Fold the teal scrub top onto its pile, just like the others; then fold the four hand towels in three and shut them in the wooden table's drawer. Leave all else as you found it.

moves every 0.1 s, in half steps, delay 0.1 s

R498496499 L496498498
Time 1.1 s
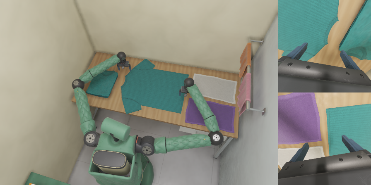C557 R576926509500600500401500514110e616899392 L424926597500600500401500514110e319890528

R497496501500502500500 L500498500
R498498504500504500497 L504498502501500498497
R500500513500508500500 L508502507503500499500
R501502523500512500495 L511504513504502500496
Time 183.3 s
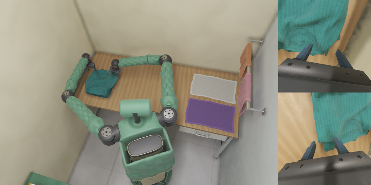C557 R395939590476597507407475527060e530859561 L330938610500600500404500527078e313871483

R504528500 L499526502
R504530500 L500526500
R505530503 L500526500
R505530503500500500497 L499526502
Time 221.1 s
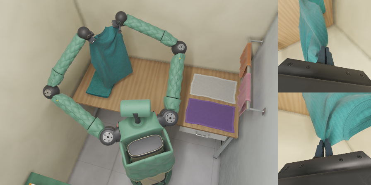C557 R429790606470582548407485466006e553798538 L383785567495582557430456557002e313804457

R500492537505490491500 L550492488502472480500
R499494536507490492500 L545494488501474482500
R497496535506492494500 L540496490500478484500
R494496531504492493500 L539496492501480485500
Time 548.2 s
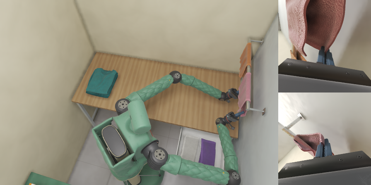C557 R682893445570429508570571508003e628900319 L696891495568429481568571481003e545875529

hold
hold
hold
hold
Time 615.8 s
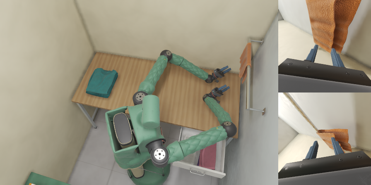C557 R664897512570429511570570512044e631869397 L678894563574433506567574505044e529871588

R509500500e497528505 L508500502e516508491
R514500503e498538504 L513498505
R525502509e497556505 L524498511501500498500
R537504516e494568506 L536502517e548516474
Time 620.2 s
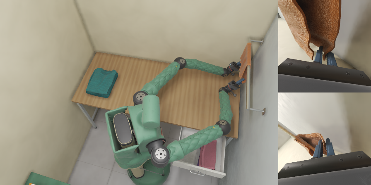C557 R703893526570429511570571511006e626883407 L717889577571429505570571505008e560876568

R504498497500500500495 L504498497500500500487
R504498497 L504498497
R502498496 L502498496
hold
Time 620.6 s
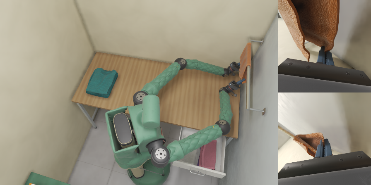C557 R704893526570429511570571511003e626883408 L718890577571429505570571505003e561877567

R499496497
hold
hold
L499496497
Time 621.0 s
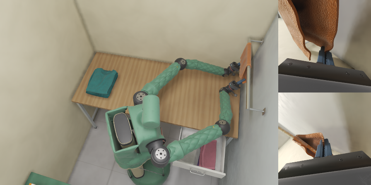C557 R705893526570429511570571511003e626884408 L718890577571429505570571505003e561877567

hold
hold
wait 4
R495496497 L495496497502500501500
R492496498501500503500 L492496498
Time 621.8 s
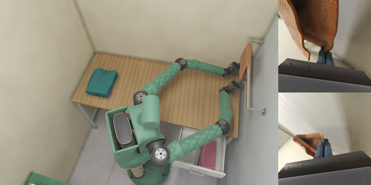C557 R704893526570430511569571511003e626884408 L718890577571430505570571505003e561877567

R489494499500500504500 L489496499500500504500
R487494500499500506500 L488496498501500507500
R482494499498500508500 L482496499500502509500e500496500
R478492499499500511500 L479496500500502512500
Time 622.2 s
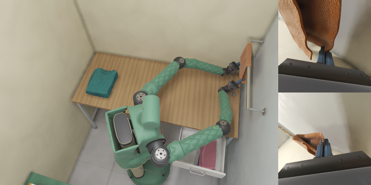C557 R701893527574434512565575511003e627882406 L715890577575434505566575504003e557874570

R472490501500500513500 L473494503500502513500
R469490503499500515500e497500505 L470494502500504516500
R464490503498500517500e498496499 L466492504501504519500
R461484504497500519500e500496500 L464488503500504521500
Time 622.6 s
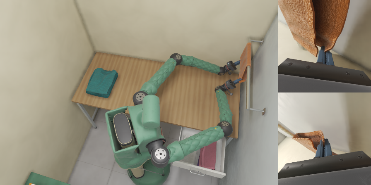C557 R694891528581444513556583509003e629879402 L708890579582444504556583503003e547868578

R460482503497500521500e501500498 L461486504500504521500
R460482503497500521500e500500500 L461488504499504522500
R457482504496500523500e499496502 L459486505501504523500
R457480504496500523500 L459484505501504523500e452486526
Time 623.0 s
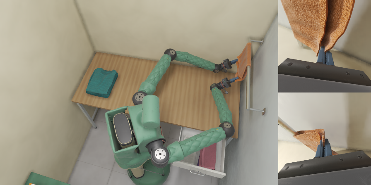C557 R685888529590458515541591507003e630875399 L700887580591458502542591501003e534860585

R458478502498500524500 L459484505500506525500e446500528
R458478502499500527500 L457484504501506528500
R457472504498500529500 L457472504503506529500
R458470502498500529500 L456470501503506531500
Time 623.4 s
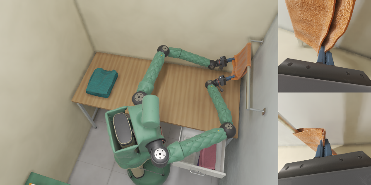C557 R676883530596477516522597505003e631873397 L691884582597477498523597500003e518855592

R456466501500500530500e496490511 L455466503502506533500
R453464502500500530500 L455462503502506533500
R453464502500500530500 L454462500503506531500
R455468503499502531500 L454462500502506530500
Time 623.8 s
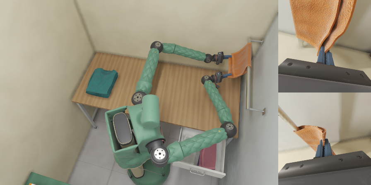C557 R668877531599497516503600504003e631869397 L682878582600498494502600501003e504845595

R456466501497502530500 L457460499502506530500
R456468501498500529500 L456462497503506531500
R455466498501502528500 L456460497504506530500
R455464498501504528500e489496528 L456460497505506528500e497484496
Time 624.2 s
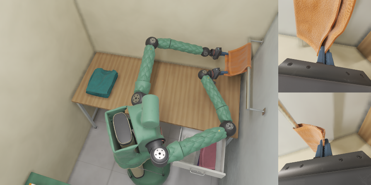C557 R657870532597521514479598503003e630868399 L672870583597522489478598503003e495829593

R455462498501504528500e487492532 L455462498505506528500e480480496
R454462500501504528500 L453460502505504528500e479490500
R454462500502504526500 L455458496505506528500e483508507
R456464497502504526500 L455464498505506528500e488522509
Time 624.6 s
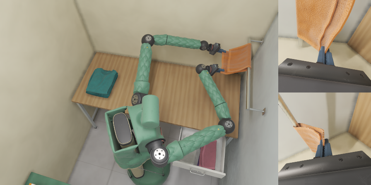C557 R649863532592537512462592504003e628865404 L664863584591539487461592507003e487823592

R454466497501504528500 L454468497505506528500e495524509
R454470497502504526500 L454470497505506528500e498522508
R455476496502504526500e486488529 L454474497503506527500e503518506
R450482495502504526500e487472525 L451480498503504527500e504516505
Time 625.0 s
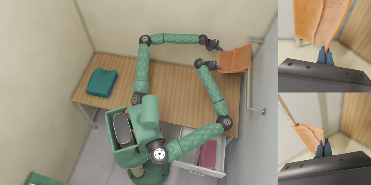C557 R639858532583555510444583505003e626864409 L654857585581557484444582511003e482827594

R448484494502504526500e488466521 L447484496505504528500e505514503
R446486495503506527500e487470520 L446486495508504527500e507514504
R445486493503506527500e487474520 L446488495506502526500e507512504
R444490494503506527500e488478518 L446492495506502526500e510512503
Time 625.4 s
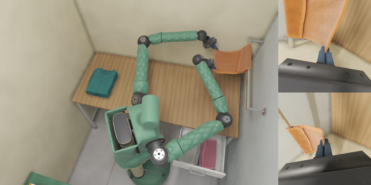C557 R627855531570571508428569509003e624856411 L641855584566574486428568516003e479829595

R445492493503506527500e489478517 L447492494506502526500e510512503
R447492494504506525500e490478515 L447490494507502524500
R449494493505506523500e492478511 L449492493506502522500
R455494491505506521500e493474505 L455494491505502521500
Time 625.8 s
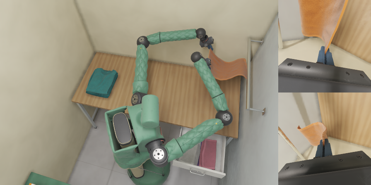C557 R617854530558582507419556514003e623850412 L632854584554583488419555519003e477830596

R461494492502504517500e493474505 L461496492504500518500
R465496492500502516500e493476505 L465496492503500515500
R472496494502502513500e495478502 L472494494503502511500
R478498495501502510500e494488506 L478496495502502508500
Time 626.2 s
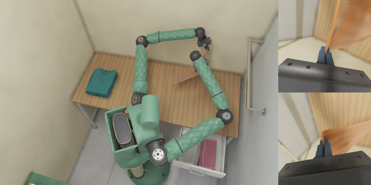C557 R609854529548588507413546517003e622843411 L624854583544589490413545521003e476829595

R484496496501502507500e494490506 L487496495502500505500
R489498496e495488504 L491498495502500505500
R495498497501500503500e496494503
R497496496e496502507
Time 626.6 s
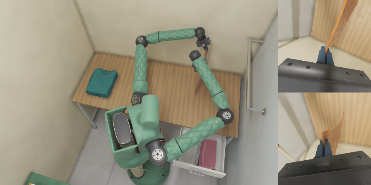C557 R607854529545589506412543517003e622839410 L622854582541591490412542522003e476828595

hold
L496494498
hold
hold
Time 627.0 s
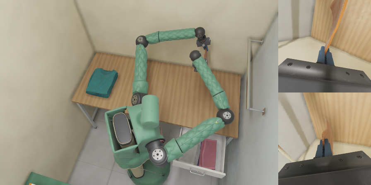C557 R607854529545589506412543517003e622839410 L622854583541591490412542522003e475829595

hold
hold
hold
hold
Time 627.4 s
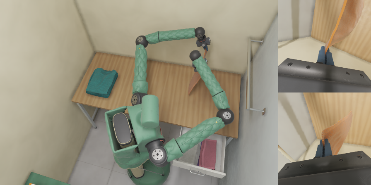C557 R607854529545589506412543517003e622839410 L622854582541591490412542522003e475829595

hold
hold
hold
hold
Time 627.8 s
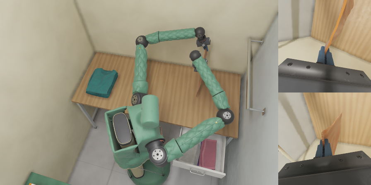C557 R607854529545589506412543517003e622839410 L622854583541591490412542522003e475829595

hold
hold
hold
hold
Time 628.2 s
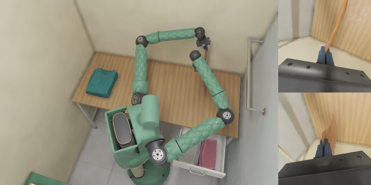C557 R607854529545589506412543517003e622839410 L622854583541591490412542522003e475829595

hold
hold
hold
hold
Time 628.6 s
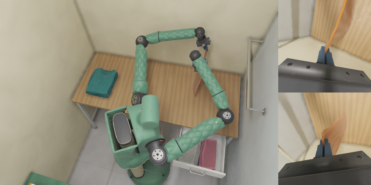C557 R607854529545589506412543517003e622839410 L622854583541591490412542522003e475829595

hold
hold
hold
hold
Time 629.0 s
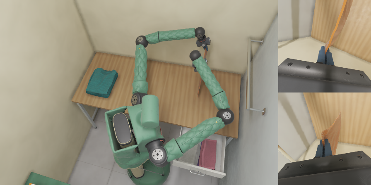C557 R607854529545589506412543517003e622839410 L622854583541591490412542522003e475829595

hold
hold
hold
hold
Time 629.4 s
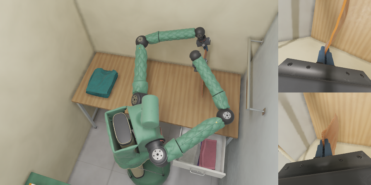C557 R607854529545589506412543517003e622839410 L622854583541591490412542522003e475829595

hold
hold
hold
hold
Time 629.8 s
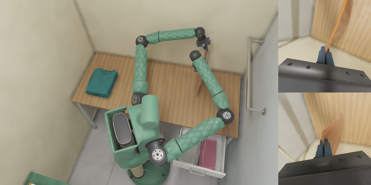C557 R607854529545589506412543517003e622839410 L622854583541591490412542522003e475829595

hold
hold
hold
hold
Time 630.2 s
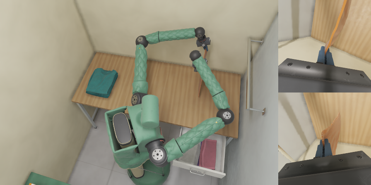C557 R607854529545589506412543517003e622839410 L622854583541591490412542522003e475829595

hold
R498496495e497498505 L499496493
R502496492e497488501 L502494492
R505494487501502503500e498484495 L507494488501500503500
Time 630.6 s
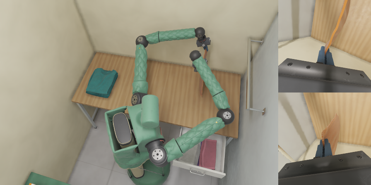C557 R608854528545589506412543518003e622837409 L623854582541591490412542522003e476828595

R510494482e500486491 L509494484
R514494478500502504500e500476484 L514492478503502504500
R518492476501502507500e499464477 L518492476502502505500
R521492470501502507500e500462470 L521492470502502505500
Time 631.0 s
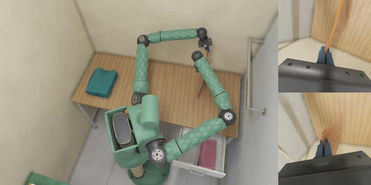C557 R612853524542591505410540519003e623830402 L627853578538592490411539523003e481825593

R523494467501502507500e501466469 L524494468502502505500
R527494463500502509500e502468467 L526494464503502506500
R530494462500504509500e502474467 L530494462502502508500
R530494462500504509500e506492472 L530494462502502508500
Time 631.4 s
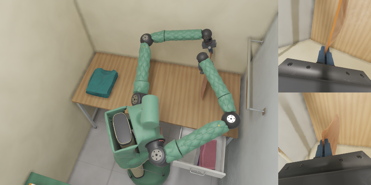C557 R618853517537593504409536521003e623821392 L633853572534594491410535524003e489819590

R528498461500504509500 L531496460502502508500
R531498460500504509500 L531498460502500505500
R532500458501504507500 L531500460502500505500
R534502455501504507500 L533500456503502506500
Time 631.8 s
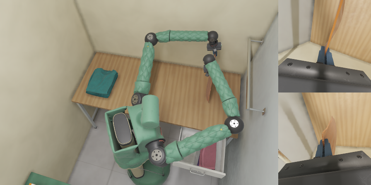C557 R625853509532595503407530523003e627823384 L640853564529595492408530525003e499814586

R536504451500504509500 L536504451502500508500
R536508451500504509500 L536508451501500507500e569484469
R535512453498504508500 L535512453502500505500e566484468
R528516461498504508500e511522481 L528514461503500506500
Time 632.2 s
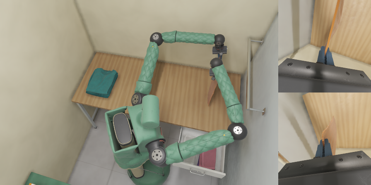C557 R634855500526597502406525526003e631827375 L649856554524597493407525526003e510809581

R518516471501504507500 L518516471503500506500
R506520485500504504500 L505520482502500505500
R492528493497502505500 L492526493
R476538503495500504500 L475538504
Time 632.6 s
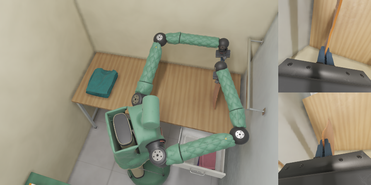C557 R636862496521598500406520527003e632830372 L651862550520598494406521526003e515809579

R461550508496500503500 L460550510e492548527
R448560512496500500500 L448560512e483562536
R439568515495500502500 L440566513
R434572516 L435570515
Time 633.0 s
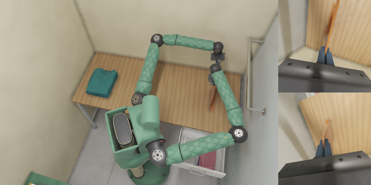C557 R624877500521598496406521526003e633836377 L639877554521598494406522526003e506820587

R437570516496500503500e500538541 L435568515
R438568514e499532540 L438568514
R437566516498500499500 L438566514500500500500e460558528
R435566515499500497500 L435566515499500497500e450576532
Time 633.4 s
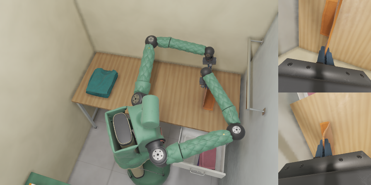C557 R611892503521598494406522526003e632842383 L626892557521598494406522526003e494830594

R430570519499500497500 L430570519e445574529
R430566519 L432566520499500497500e446554520
R434562516501500498500 L434562516e446546516
R441554511501500498500 L440552513498500499500e452544513
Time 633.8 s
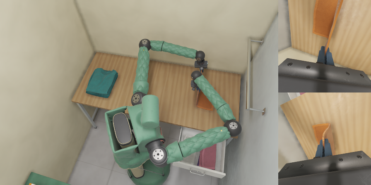C557 R598906507523597493406524526003e631848392 L613906561524597494407524526003e478844599

R449546511499500497500 L449546511e458538509
R458538509 L457538508500500500500e467536507
R464528508 L467528507501500498500e477538505
R476518503 L477516504e486526504
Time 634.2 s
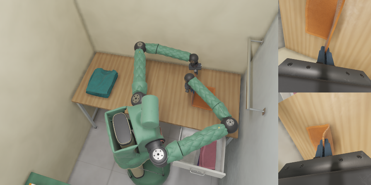C557 R587915510525597493407526526003e629852399 L603915564525597493407526526003e468853601

R486510501 L484510500
R494502499
R497498496
hold
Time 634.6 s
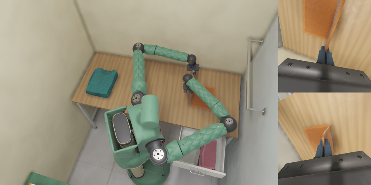C557 R586916510524597493407525526003e629853400 L602916564525597493407526526003e466855601

hold
hold
hold
R498496499 L498496499
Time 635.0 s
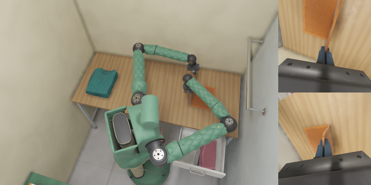C557 R586916510524597493407525526003e629853400 L602916564525597493407526526003e466855601

hold
R498498499
hold
hold
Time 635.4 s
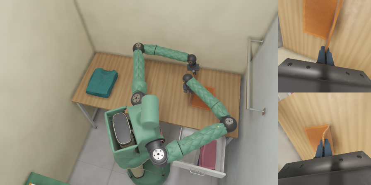C557 R586917510524597493407525526003e629853401 L602916564525597493407526526003e466855601

hold
hold
hold
hold
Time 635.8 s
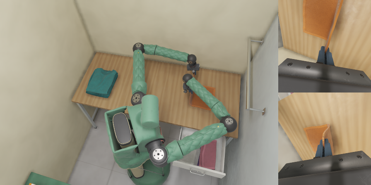C557 R586917510524597493407525526003e629853401 L602916564525597493407526526003e466855601

hold
hold
hold
R496500498 L496500500
R491506500 L493506501
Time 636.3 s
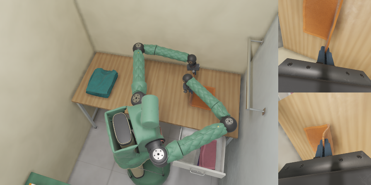C557 R586917510524597493407525526003e629853401 L601917565525597493407526526003e466855601

R485514503 L486514501
R479520505 L477522504
R471530507 L470532509
R464538508 L466538509
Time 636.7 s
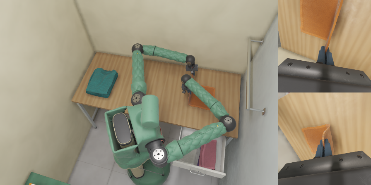C557 R582922512525597493407525526003e628856404 L597922566525597493407526526003e461859601

R458546511 L458544511
R452552513 L452550513
R446558516 L444558515
R439562517 L439562517
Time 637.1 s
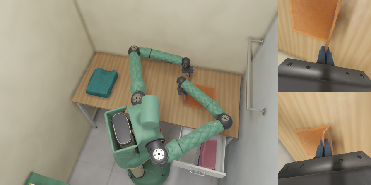C557 R570936515525597493407526526003e624864412 L586936570525597493407526526003e451865600

R436564517 L435564519
R430564519 L430562519
R428562520e462542561 L429562518
R424560518e460538560 L426560519e439534483
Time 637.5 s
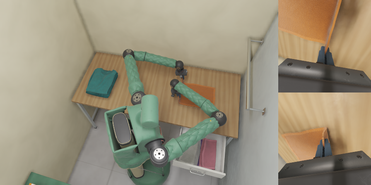C557 R557948519525597493407526526003e618873423 L573949574525597493407526526003e436872597

R431550517 L432550515e442532484
R442542514 L442540514e453522486
R455524512 L453524511
R461518508 L461518508
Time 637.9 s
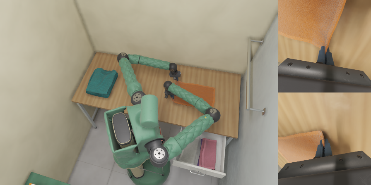C557 R543959523525597493407526526003e611879432 L559959577525597493407526526003e423878593

R470508504 L471508507
R477502504 L477502504
R493486501503500504500 L491486500502500505500
R505470496502500508500 L505468496502500508500
